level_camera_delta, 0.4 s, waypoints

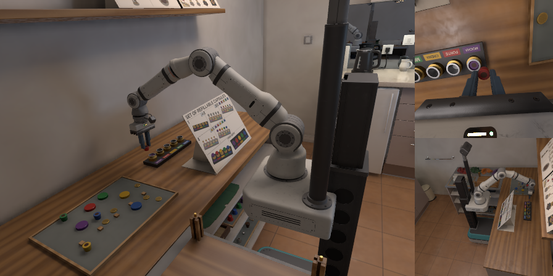R -334 510 1127, -1 100 -1, -59 -1 -81, 24. Base. Camera 625, -3 40 91, 100 8 0

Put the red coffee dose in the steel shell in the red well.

R541511568500500500494 B500500500
